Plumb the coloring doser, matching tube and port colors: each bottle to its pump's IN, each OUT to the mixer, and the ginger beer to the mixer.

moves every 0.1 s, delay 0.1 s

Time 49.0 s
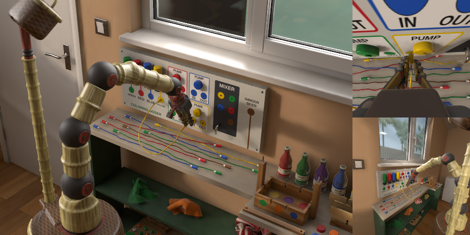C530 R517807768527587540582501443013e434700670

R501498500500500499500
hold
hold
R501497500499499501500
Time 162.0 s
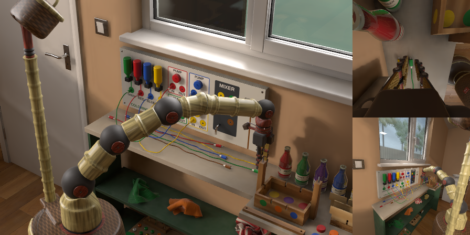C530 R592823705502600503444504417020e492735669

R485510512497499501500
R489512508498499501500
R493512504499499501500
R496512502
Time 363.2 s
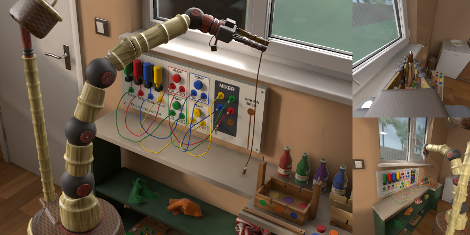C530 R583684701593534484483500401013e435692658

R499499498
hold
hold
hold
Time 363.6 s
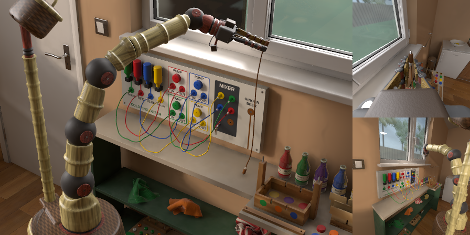C530 R583684701593534484483500401013e435692658

hold
R491503504500500502500
R482508511501500503500
R472512518501500505500
R466517521501500507500
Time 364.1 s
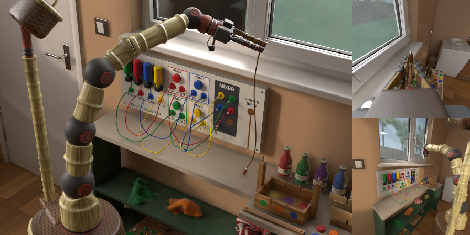C530 R578687704592536484483500401013e431691658

R464523523501500508500
R466531522502500509500
R472539519502500510500
R480545514502500511500
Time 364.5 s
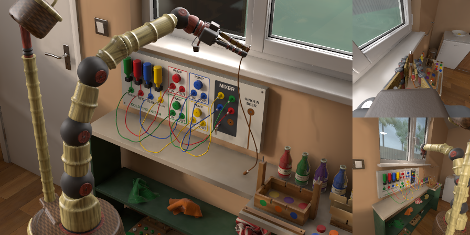C530 R563698714587547485483500401013e426690658

R489550506502500511500
R496552500502500510500
R501553497502499510500
R503552496503498511500
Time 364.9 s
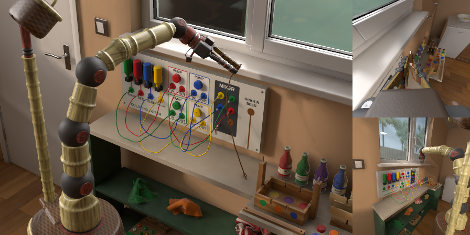C530 R559721717579559486483499401013e427691658

R503548496505494511500
R502543497506490512500
R501535497507488512500
R501529498508487511500
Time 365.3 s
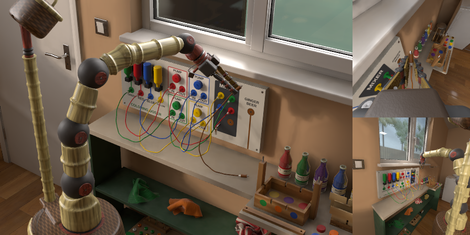C530 R561742716569573498493504400013e428691655

R500525498508486510500
R500521498508486510500
R500519499508486509500
R500518499508486509500
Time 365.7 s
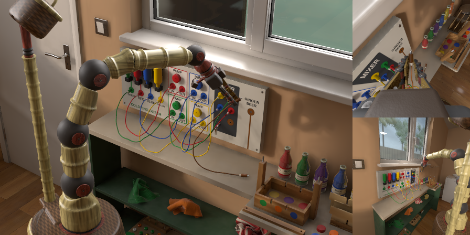C530 R561753716555581520512516402013e431691653

R499517499508485509500
R499515499508485509500
R499515499508486509500
R498514500508486509500
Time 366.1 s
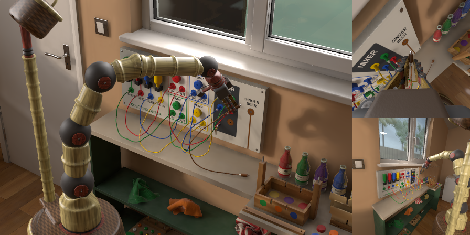C530 R561761716538584539529530409013e438693652

R498515500508485509500
R498514499508485508500
R498515499508486508500
R498514500508486509500
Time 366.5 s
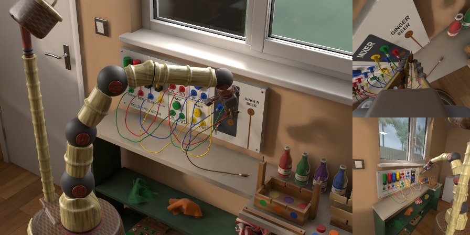C530 R560768717517582555542545421013e450698651

R498515500508485509500
R498515500508485509500
R497515500508486509500
R497515501508486508500
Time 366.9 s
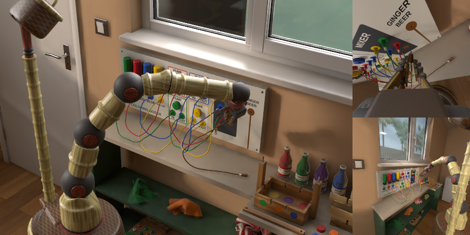C530 R560774717493575566551560438013e465705651

R496518503508486508500
R496521506508486508500
R496528514507488508500
R495533523506490506500
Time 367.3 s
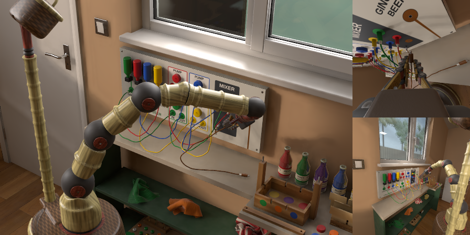C530 R559783719470565570554572456013e480717653

R492532530503494503500
R489525531501498501500
R486513525
R487504517
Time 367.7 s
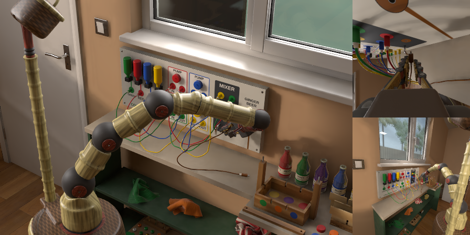C530 R556796731461560570553576463013e484723660

R491499509
hold
hold
hold
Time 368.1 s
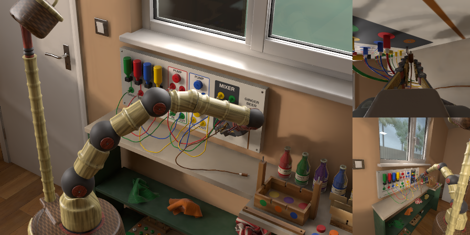C530 R553797734462560570553576463013e483722660

hold
hold
R499497500
R498497501
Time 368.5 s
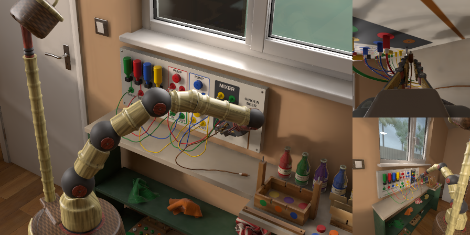C530 R553797734462560570553576463013e483722660

hold
hold
hold
R502497504
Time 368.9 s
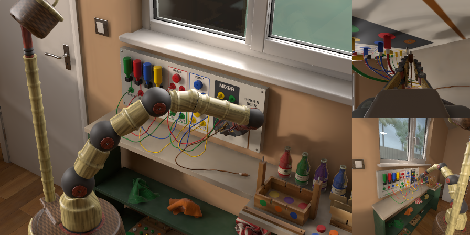C530 R553797735462560570553576463013e482721661

R505496508
R507496509
R507496508
R505495506501500500500
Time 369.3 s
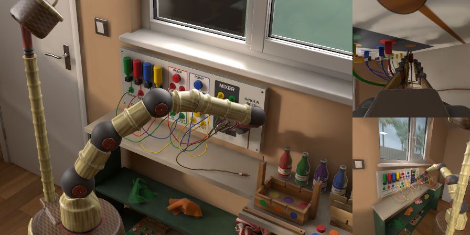C530 R556796738462561570553576463013e485724663

R504495504
R503497502
R503499502
R503497500501503499500e504500501
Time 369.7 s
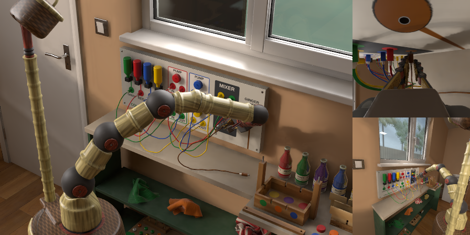C530 R557795739461560570553577464013e487726663

R503495499503505498500
R504493497504506497500
R505493496504506497500
R504493497504505497500
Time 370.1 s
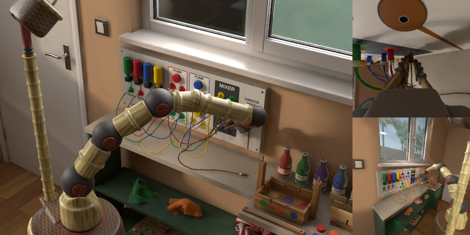C530 R559794739467558574553577463013e484722661

R503495498503505498500
R500497500
R499499501
hold
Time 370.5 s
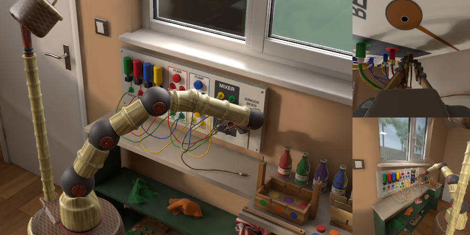C530 R559793738472556578552577463013e482720660

hold
hold
hold
hold
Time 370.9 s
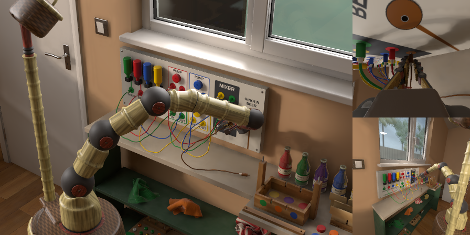C530 R559793738472556578552577463013e482720660

hold
R499499501500501499493
R499499501500500499493
R499499501500500500493
hold
